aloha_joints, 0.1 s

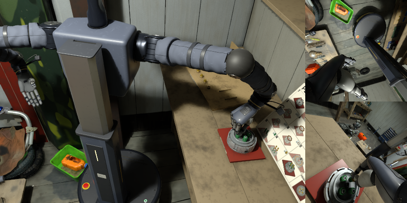R joints 58 119 -108 92 -65 82 8, 27 -605 894, 0 0 -100, -66 75 0, 0, tips 25 49 120, 17 52 124, 7 45 63, -11 43 56, -22 42 51. L joints 75 122 -126 118 105 -81 37, 10 377 912, -63 -77 -9, -1 -11 99, 96, tips 15 12 123, 21 -106 124, 4 -106 125, -13 -107 122, -28 -104 102. Torso joints 732. Base. Camera -802 -437 1798, 70 19 -69, 25 -97 -1
[1.315, 2.137, -2.201, 2.064, 1.841, -1.422, 0.646, 1.00, 0.015, 0.012, 0.123, 0.021, -0.106, 0.124, 0.004, -0.106, 0.125, -0.013, -0.107, 0.122, -0.028, -0.104, 0.102, 1.020, 2.085, -1.882, 1.613, -1.131, 1.425, 0.141, 0.00, 0.025, 0.049, 0.120, 0.017, 0.052, 0.124, 0.007, 0.045, 0.063, -0.011, 0.043, 0.056, -0.022, 0.042, 0.051, 0.732, 0.000, 0.000, 0.000]

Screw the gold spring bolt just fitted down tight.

[1.315, 2.136, -2.201, 2.064, 1.841, -1.422, 0.647, 1.00, 0.015, 0.012, 0.123, 0.021, -0.106, 0.124, 0.004, -0.106, 0.125, -0.013, -0.107, 0.122, -0.028, -0.104, 0.102, 1.021, 2.083, -1.880, 1.614, -1.131, 1.422, 0.139, 0.00, 0.015, 0.042, 0.125, 0.016, 0.058, 0.125, 0.006, 0.044, 0.074, -0.010, 0.040, 0.066, -0.021, 0.039, 0.060, 0.732, 0.000, 0.000, 0.000]
